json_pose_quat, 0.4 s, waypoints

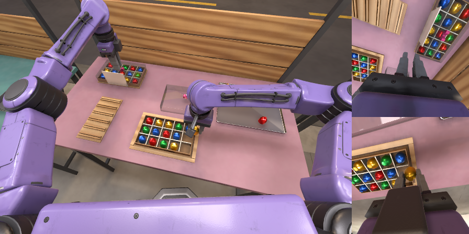R 386 -91 938, -1 -1 -100, -25 -97 1, 32. L 672 243 1033, 0 0 -100, 100 -8 0, 17. Base. Head -2 58. Camera 119 -2 1462, 53 -2 -85, -3 -100 0
{"right": {"position": [0.386, -0.091, 0.938], "rotation": [0.006, 0.992, -0.127, -0.002], "gripper": 0.032}, "left": {"position": [0.672, 0.243, 1.033], "rotation": [0.001, -0.734, -0.679, -0.001], "gripper": 0.017}, "base": [0.000, 0.000, 0.000], "head": [-0.035, 1.011]}

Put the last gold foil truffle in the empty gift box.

{"right": {"position": [0.377, -0.060, 0.892], "rotation": [0.001, 0.993, -0.118, 0.001], "gripper": 0.026}, "left": {"position": [0.672, 0.242, 1.032], "rotation": [-0.002, -0.734, -0.680, -0.001]}, "base": [0.000, 0.000, 0.001], "head": [-0.033, 0.998]}
